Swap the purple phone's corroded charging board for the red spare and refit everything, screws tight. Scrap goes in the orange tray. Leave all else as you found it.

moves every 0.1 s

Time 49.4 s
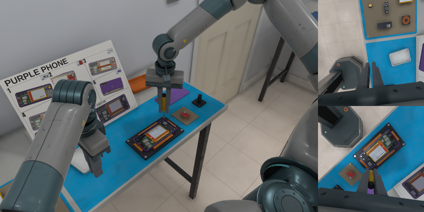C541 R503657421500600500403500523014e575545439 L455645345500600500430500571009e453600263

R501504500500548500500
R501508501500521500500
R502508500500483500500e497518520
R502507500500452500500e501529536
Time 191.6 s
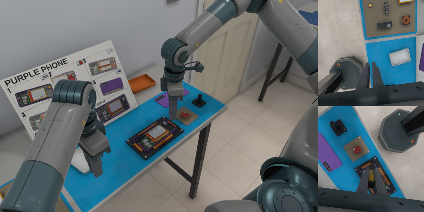C541 R511656413500600500496500400014e579557454 L455645345500600500430500571009e453600263

R501499499500574500500
R501499500500574501500
R501499501500573501500e498473471
R501499500500573500500
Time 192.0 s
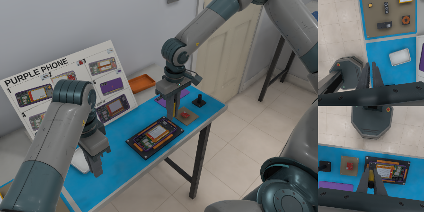C541 R511656413500600500419499441014e579548446 L455645345500600500430500571009e453600263

R501498500500573500500
R501498500500574500500
R502499500500574500500
R502499500500573500500
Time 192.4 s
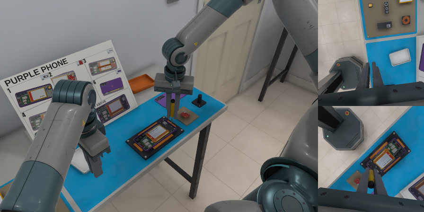C541 R511656412499600500404500526014e578538433 L455645345500600500430500571009e453600263

R501502500500555500500
R501505500500530500500
R502507500500494499500
R502505500500461500500e499521533
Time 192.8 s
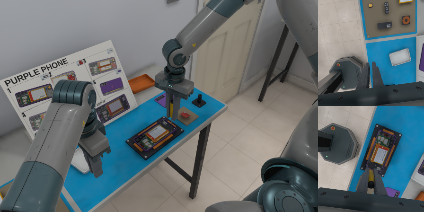C541 R511657412500600500415500552014e576535425 L455645344500600500430500571009e453600263

R502505500500438500500e501529547
R502505501499428500500
R501505501499425499500
R501505501499425500500
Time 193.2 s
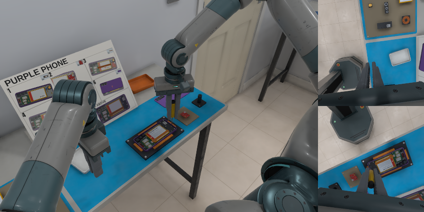C541 R511657412500600501404501471014e577543440 L455645345500600500430500571009e453600263

R501505500499424500500
R501505500499425500500
R501505500499425500500e500533529
R501505501499425500500e500532526
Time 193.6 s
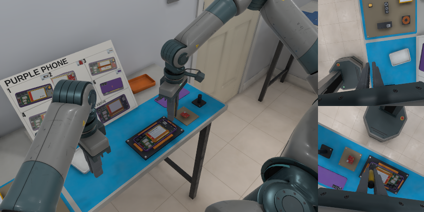C541 R511657412500600501462501407014e578554450 L455645345500600500430500571009e453600263

R501505501499424500500e499532524
R501505501499424500500e499532522
R501505501499425500500e498531520
R501505500499425500500e498531518
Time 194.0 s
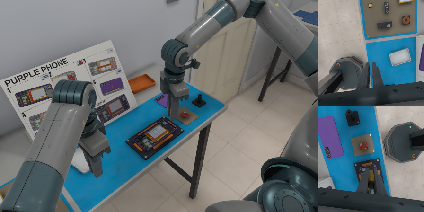C541 R511657413500600501549501413014e578562457 L455645345500600500430500571009e453600263

R501505500499425500500e497530516
R501505500499425500500e498529515
R501505500499426500500e498528514
R501505500499427500500e497528512
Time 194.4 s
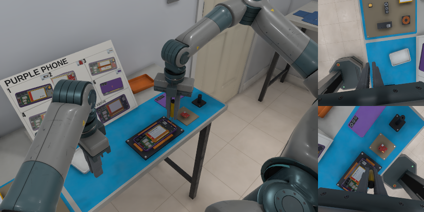C541 R511657413500600501599500483014e578570462 L455645345500600500430500571009e453600263

R501505500499427500500e497528511
R501505500499428499500e497526509
R501505500499428499500e497524508
R501505500499428500500e497523507
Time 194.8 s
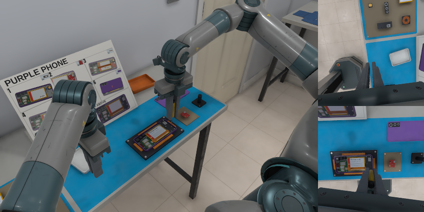C541 R511657413500600501577499563014e577577464 L455645345500600500430500571009e453600263

R501505499499428500500e497523507
R501505499499428500500e497522506
R501505500499437499500
R501505500499459500500
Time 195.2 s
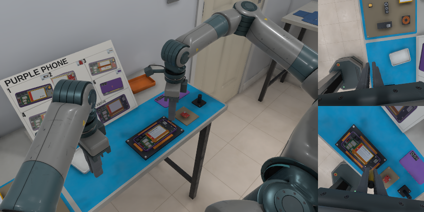C541 R511657413500600501508499600014e576583466 L455645345500600500430500571009e453600263

R502505500499481500500
hold
hold
hold
R501501500499500499500
